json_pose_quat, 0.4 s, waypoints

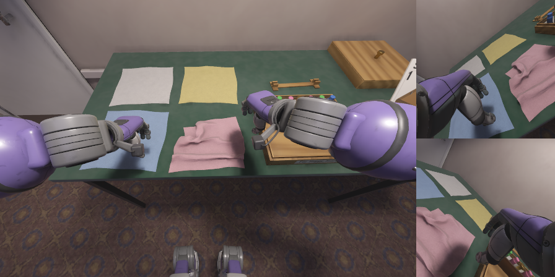R 449 -125 926, 23 -2 -97, 93 29 21, 46, tips 15 16 124, 21 77 125, 4 77 125, -13 78 122. L 388 187 891, 0 0 -100, -100 0 0, 45, tips 15 -17 125, 21 -77 126, 4 -77 126, -13 -77 122. Base. Head 0 58. Camera 156 0 1295, 53 0 -85, 0 -100 0
{"right": {"position": [0.449, -0.125, 0.926], "rotation": [0.100, 0.595, 0.796, 0.060], "gripper": 0.046, "thumb": [0.015, 0.016, 0.124], "index": [0.021, 0.077, 0.125], "middle": [0.004, 0.077, 0.125], "ring": [-0.013, 0.078, 0.122]}, "left": {"position": [0.388, 0.187, 0.891], "rotation": [0.001, 0.709, -0.705, -0.001], "gripper": 0.045, "thumb": [0.015, -0.017, 0.125], "index": [0.021, -0.077, 0.126], "middle": [0.004, -0.077, 0.126], "ring": [-0.013, -0.077, 0.122]}, "base": [0.000, 0.000, 0.000], "head": [-0.001, 1.013]}

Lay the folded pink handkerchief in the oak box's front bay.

{"right": {"position": [0.413, -0.136, 0.902], "rotation": [0.002, 0.687, 0.727, 0.000]}, "left": {"gripper": 0.046, "middle": [0.004, -0.078, 0.126]}}
